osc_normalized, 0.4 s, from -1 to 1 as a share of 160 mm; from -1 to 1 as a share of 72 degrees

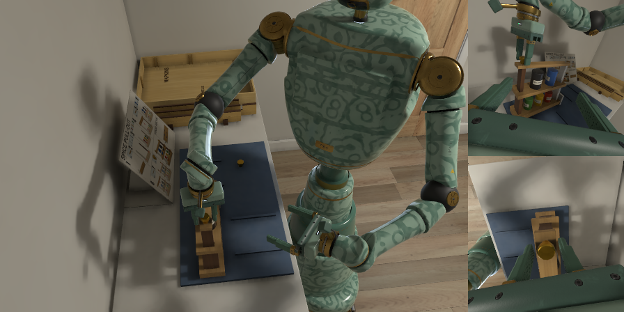R 539 -182 309, 1 -1 -100, 73 -69 1, 42. L 455 20 330, 0 -99 -11, -100 0 -1, 110. Base. Camera 1071 305 1250, -58 -41 -70, -55 84 -3

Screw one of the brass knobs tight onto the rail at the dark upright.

[0.003, -0.001, 0.005, -0.001, 0.001, 0.194, 0.99, 0.000, 0.000, 0.000, 0.000, 0.000, 0.000, -1.00, 0.000, 0.000, 0.000]
